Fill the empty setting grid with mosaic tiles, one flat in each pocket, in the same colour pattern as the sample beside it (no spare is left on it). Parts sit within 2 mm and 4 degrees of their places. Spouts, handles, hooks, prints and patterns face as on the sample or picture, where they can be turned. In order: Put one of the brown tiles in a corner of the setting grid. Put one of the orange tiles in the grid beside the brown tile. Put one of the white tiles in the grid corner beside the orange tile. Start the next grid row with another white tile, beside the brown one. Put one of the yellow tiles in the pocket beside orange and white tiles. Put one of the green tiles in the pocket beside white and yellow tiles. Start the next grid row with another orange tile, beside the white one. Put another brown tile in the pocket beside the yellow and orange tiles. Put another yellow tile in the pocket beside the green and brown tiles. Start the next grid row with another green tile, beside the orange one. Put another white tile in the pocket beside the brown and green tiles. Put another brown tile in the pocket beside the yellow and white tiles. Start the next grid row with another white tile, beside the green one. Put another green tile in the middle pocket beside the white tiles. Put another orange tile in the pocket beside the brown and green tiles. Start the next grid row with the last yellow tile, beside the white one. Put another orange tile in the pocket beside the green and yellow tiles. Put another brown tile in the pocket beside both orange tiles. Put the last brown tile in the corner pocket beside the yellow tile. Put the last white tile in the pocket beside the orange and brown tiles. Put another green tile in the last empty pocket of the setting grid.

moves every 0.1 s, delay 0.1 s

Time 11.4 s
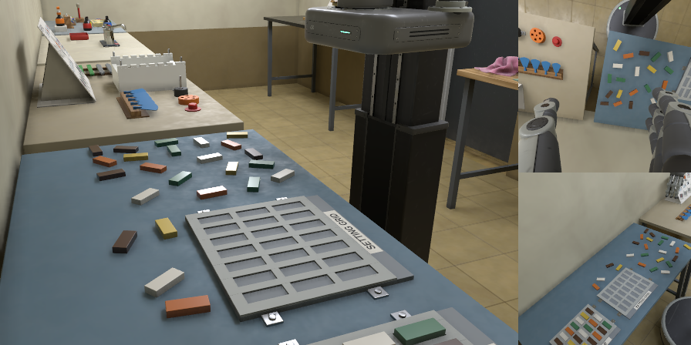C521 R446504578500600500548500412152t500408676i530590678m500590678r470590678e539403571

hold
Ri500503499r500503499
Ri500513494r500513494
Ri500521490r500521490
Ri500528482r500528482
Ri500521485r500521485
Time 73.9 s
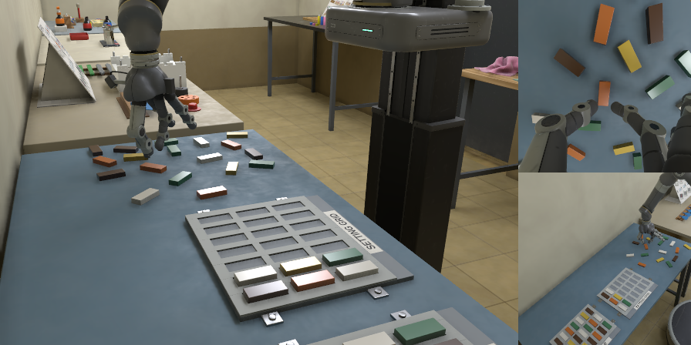C521 R443594521501600502539498592021t500476676i530625657m500521678r470625657e497444536

R499505501
hold
R500501500
hold
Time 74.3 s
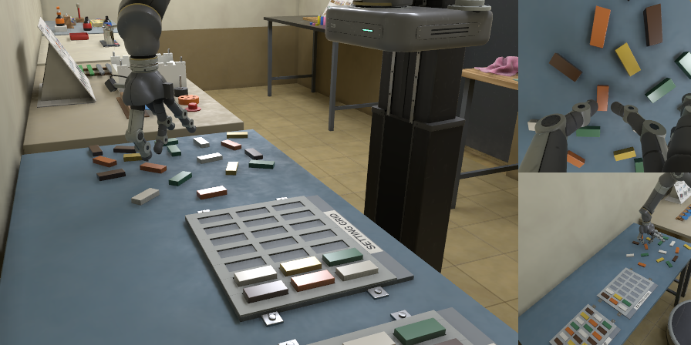C521 R443596521501600502540498592021t500476676i530625657m500521678r470625657e497445535

hold
hold
R500506500500501500500t500505500m500496500
R501512499m500495500
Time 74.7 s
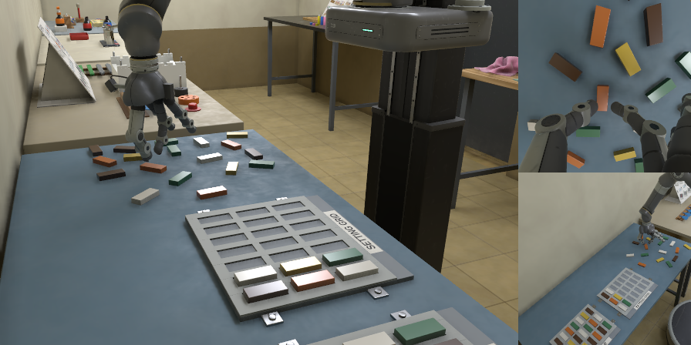C521 R443597521501600502540498592020t500477676i530625657m500521678r470625657e496446535

R501513499t500506500m500495500
R500509500t500506500m500495500
R500505500t500505500m500495500
Rt500505500m500495500
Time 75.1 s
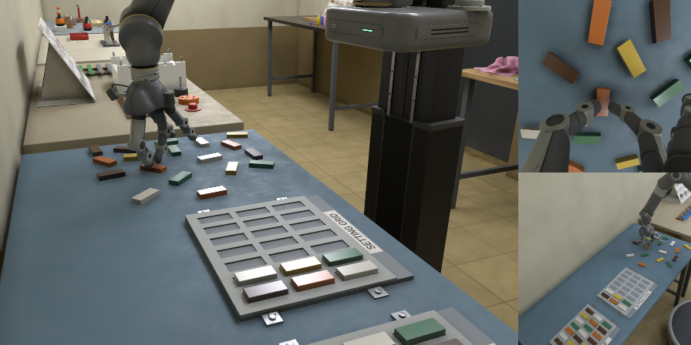C521 R443601521501600502540498591008t500484676i530625657m500515678r470625657e495449534

Rt500505500m500495500
Rt500505500m500495500
Rt500506500m500499500
Rt500502499i500499501m500495498r500499501
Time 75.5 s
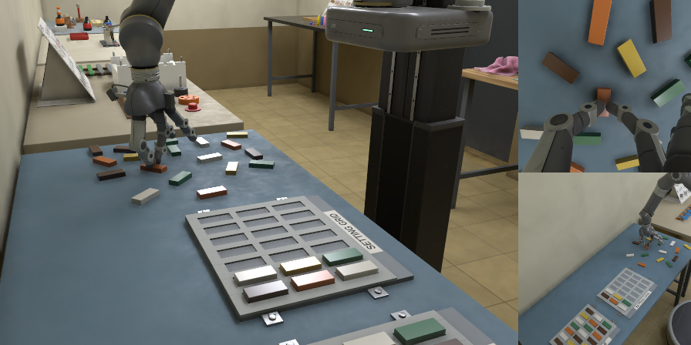C521 R443601521501600502540498591001t500488677i530625657m500512679r470625657e495449534

Rt500504497i500494505m500491495r500494505
Rt500506496i500493506m500487494r500493506
R500499500i500493506r500493506
R501496499i500492506r500492506
R502490496500498500500i500492506r500492506
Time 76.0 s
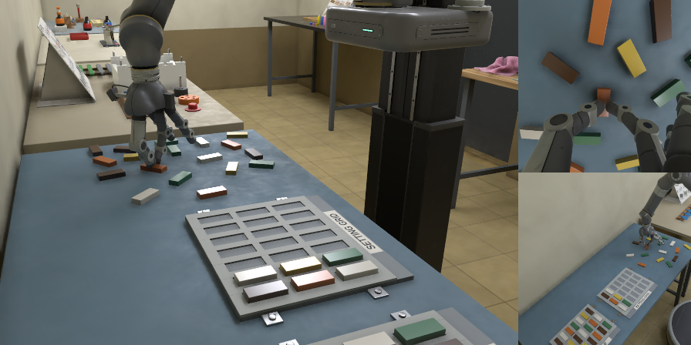C521 R443601521501600502540498591001t500487676i530619662m500512678r470619662e495449534

R505485491500495499500i500492506r500492506
R510482481500493499500i500492505r500492505
R514481471501492499500i500492505r500492505e514486490
R519482462501491499500i500493504r500492505
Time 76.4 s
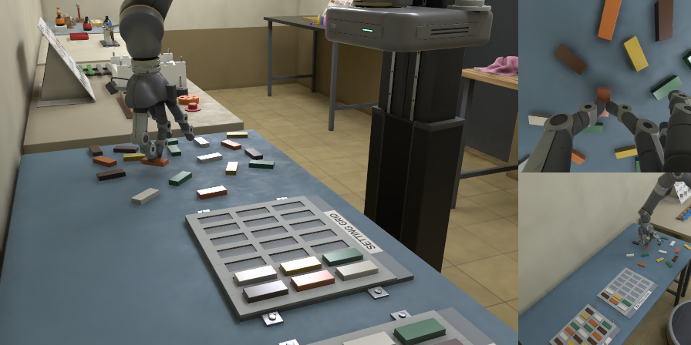C521 R446595517501600502534498594001t500487676i530610669m500512678r470610669e498445533

R523485456501491499500i500493504r500492504
R524488454501491500500
R525491453500491499500i500495503r500496502
R525493453500491499500i500496502r500495502
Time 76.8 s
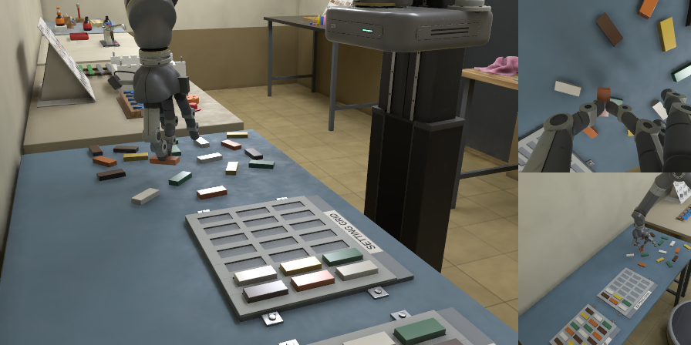C521 R455588498502600504521496598001t500487676i530601674m500512678r470600674e506440524

R524494452501491499500
R524495452501491499500e514502478
R525496452500491499500e513504480
R524498453500491500500e513506478
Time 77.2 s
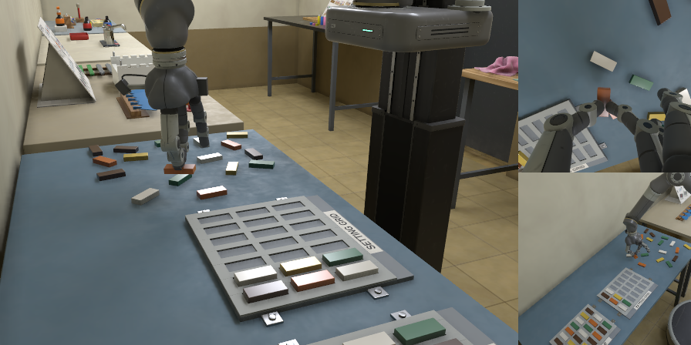C521 R468585474502600505505495600001t500487676i530597676m500512678r470595676e515441511

R525499453500491500500i500499500e513508477
R526500452501491499500e513511477
R525501452501491500500e514513477
R525502452500491500500i500498500
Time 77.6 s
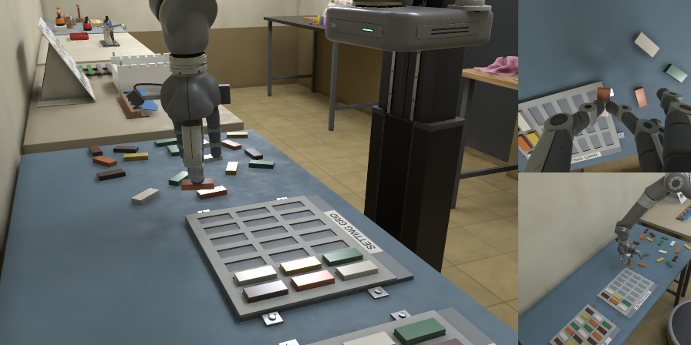C521 R478585455502600506493494600001t500487676i530596676m500512678r470595676e519444503

R525503452500492500500
R524506453500491500500
R524508454500491500500
R522509459500491500500
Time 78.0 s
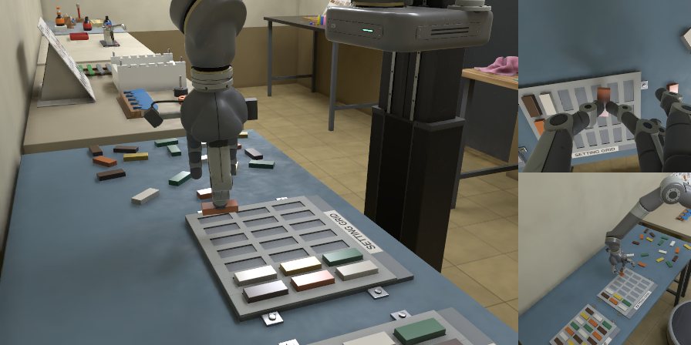C521 R490587431501600508478493597001t500487676i530594676m500512678r470595676e527455489

R518510465500491500500
R513512475500493500500
R508512484500495500500
R504509491500497500500
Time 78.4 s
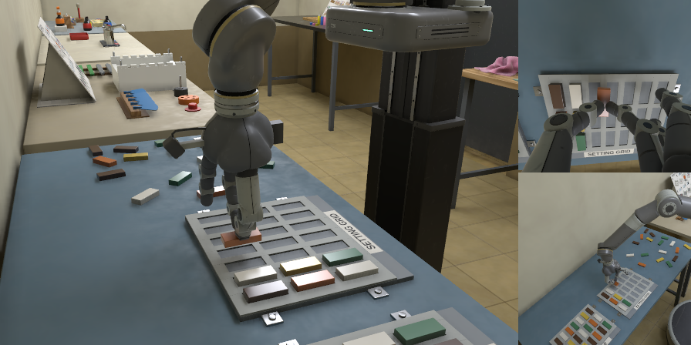C521 R497591419501600509467492594001t500487676i530594676m500512678r470595676e531463483

R502506496499498500500
R500504499
hold
hold
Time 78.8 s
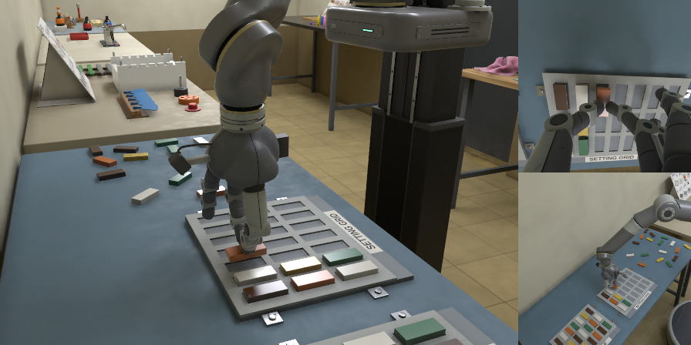C521 R498595416500600509464492593001t500487676i530594676m500512678r470595676e531467482

hold
R500504500
R500509499501500500500
R500509499
R500506500
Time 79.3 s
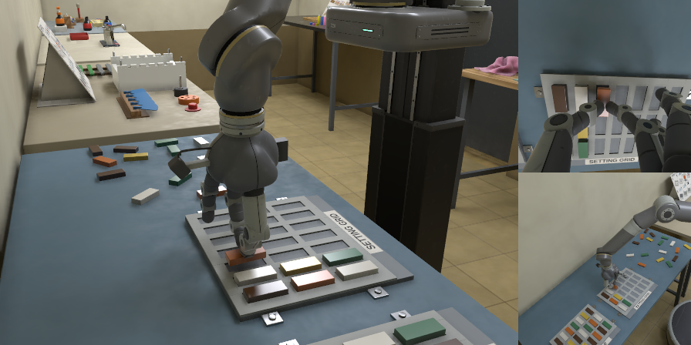C521 R498597415500600510464491593001t500487676i530594676m500512678r470595676e531469481

R500503500499500500500
R499501499498500500500
R499501500496500500500
R500501502494500500500
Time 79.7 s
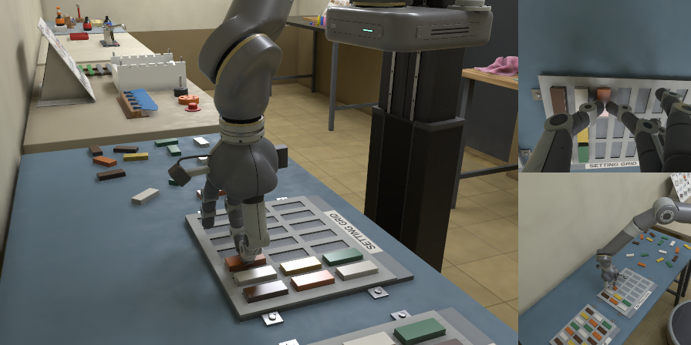C521 R498599415500600508464492593001t500487676i530594676m500512678r470595676e531470481

R500501503494500500500e491489509
R500501502496500500500
R500500501
R501500501499500500500
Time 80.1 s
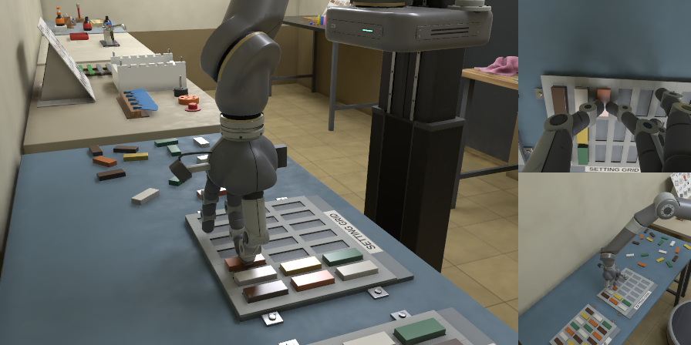C521 R498599416500600501464499593001t500487676i530594676m500512678r470595676e528465484

hold
hold
Ri500501500
R500500500t500503498i500508497m500493496r500507497
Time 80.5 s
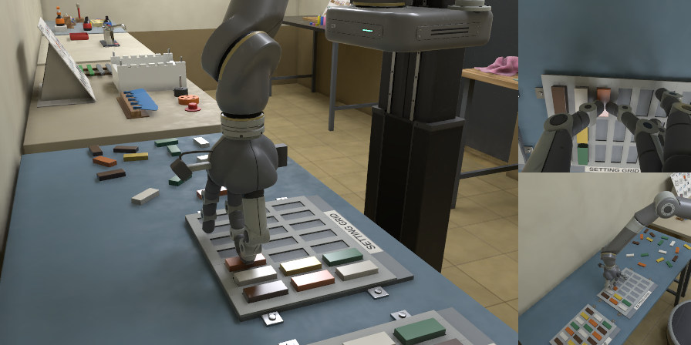C521 R498599416500600500464500593001t500487676i530594676m500512678r470595676e528465484

Rt500495499i500519490m500502498r500520489
Rt500490500i500523486m500509500r500522486
Rt500490501i500519487m500511501r500520486
Rt500492501i500515489r500514489
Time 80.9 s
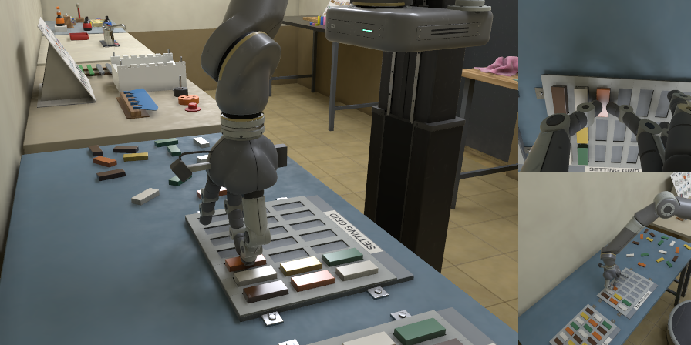C521 R498599416500600500464500593014t500480676i530616664m500517678r470616664e528465484

Rt500496500m500504500
Rt500499500m500501500
R500499500
R500496500500501500500
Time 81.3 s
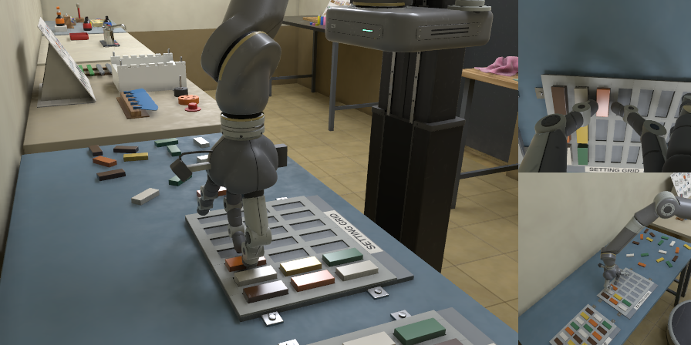C521 R498599416500600500464500593021t500477676i530625657m500521678r470624657e528465484

R499492502500503500500
R495485507500505500500
R490480514500508500500
R483478524500511500500
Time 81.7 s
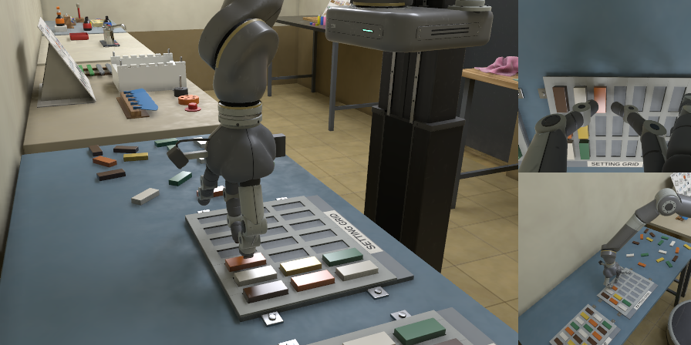C521 R497594418500600500469500595021t500477676i530625657m500521678r470624657e528461486

R477479533501512500500
R472482538501512500500
R471486540500512499500
R470489542500511499500e484483524
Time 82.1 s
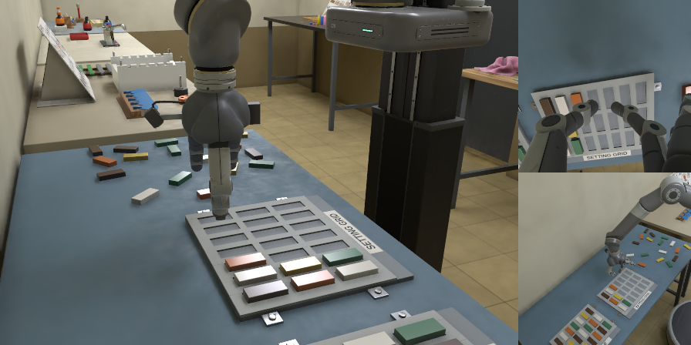C521 R485585435500600500490500599021t500477676i530625657m500521678r470624657e524448496

R469492543501511500500e485486523
R469493543501512500500
R470494543501512500500
R470495543501512500500
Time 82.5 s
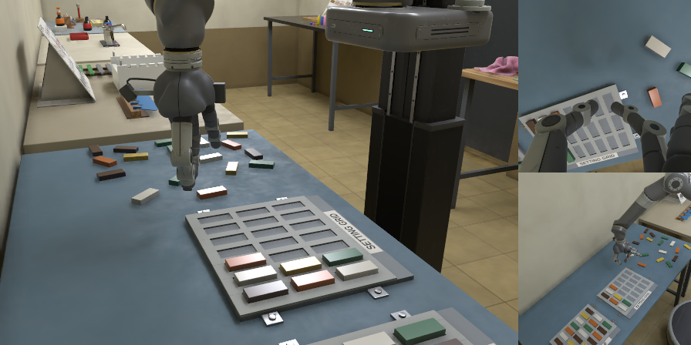C521 R471582454500600500508500600021t500477676i530625657m500521678r470624657e518443506

R469497543500512500500
R469498542500512500500
R470499543501512500500
R470499543501512500500e484500521
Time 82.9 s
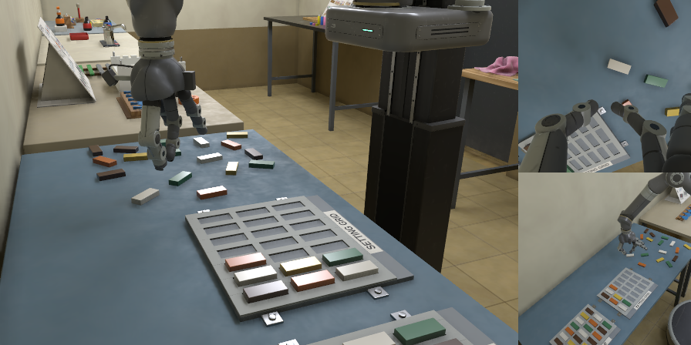C521 R457581473500600500527500596021t500477676i530625657m500521678r470624657e512441514

R469499543500511500500
R469500544500512500500
R470502543501512500500
R470502542501512500500
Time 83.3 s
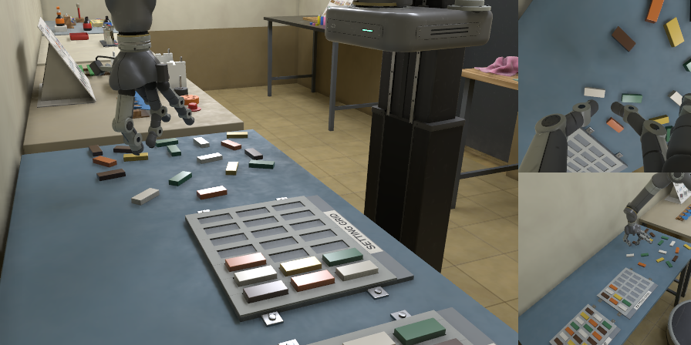C521 R443581493501600501544499590021t500477676i530625657m500521678r470624657e505442523

R469503543500512500500
R469503544500512500500
R469504543500512500500
R470505542500511500500e483512521
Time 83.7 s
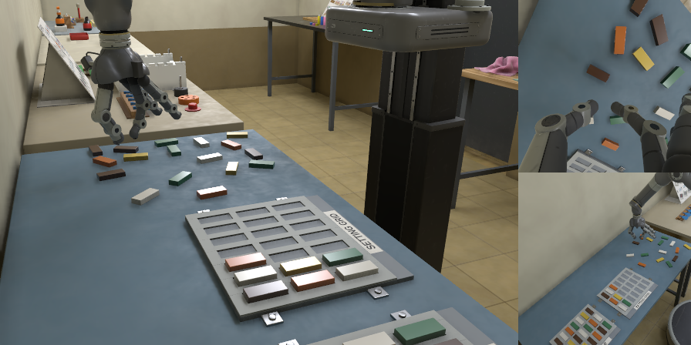C521 R430582512501600501560499580021t500477676i530625657m500521678r470624657e498446531

R470505542500511501500e482514522
R470506543500512500500e485516519
R470508543501512500500e484520518
R470510541501512500500
